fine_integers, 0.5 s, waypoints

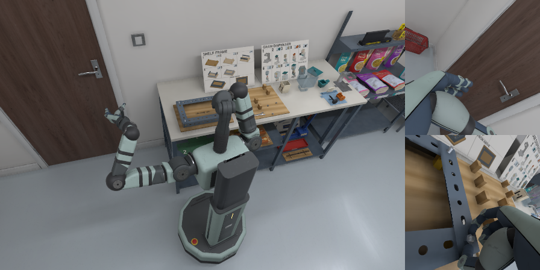R 422 -296 881, -1 0 -100, 48 -88 -1, 7, tips 12 24 90, 19 52 91, 6 37 60, -8 34 53. L 463 396 1181, 93 -38 -5, -34 -88 34, 81, tips 13 10 103, 18 -89 104, 3 -89 105, -11 -90 102. Base. Camera -537 438 2081, 55 -31 -77, -45 -89 4
42151,-29634,88089,-30378,-7802,84,732,1150,2438,8962,1887,5184,9089,556,3676,6008,-842,3440,5348,46279,39647,118136,19718,-430,17596,8060,1262,1028,10332,1774,-8900,10427,335,-8950,10526,-1056,-9013,10209,0,0,0

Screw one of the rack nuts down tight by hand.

42188,-29635,88045,-30375,-7802,90,0,1112,3410,8852,1959,4069,8902,554,3675,6017,-839,3438,5269,46308,39640,118121,19730,-451,17605,8060,1262,1028,10332,1774,-8898,10427,335,-8947,10526,-1056,-9014,10208,2,5,4
